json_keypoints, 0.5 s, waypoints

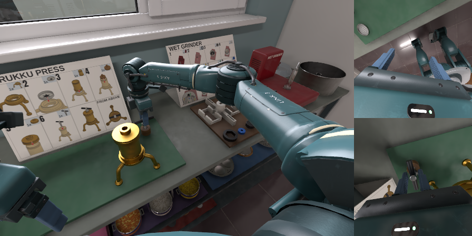R 589 -160 84, 1 0 -100, -100 -1 -1, 27. L 297 120 225, 0 0 -100, -61 -80 0, 92. Base. Camera 103 -41 513, 66 -36 -66, -48 -88 0
{"right": {"points": [588.0, -159.3, 203.7, 612.2, -159.8, 83.9, 565.6, -160.1, 83.6]}, "left": {"points": [297.9, 119.8, 345.4, 263.5, 75.4, 225.6, 331.1, 164.3, 225.3]}, "base": [0.0, 0.0, 0.000]}

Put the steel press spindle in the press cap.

{"right": {"points": [587.9, -159.6, 209.8, 599.0, -160.1, 89.9, 578.6, -160.2, 89.7]}, "base": [-0.1, 0.0, 0.000]}
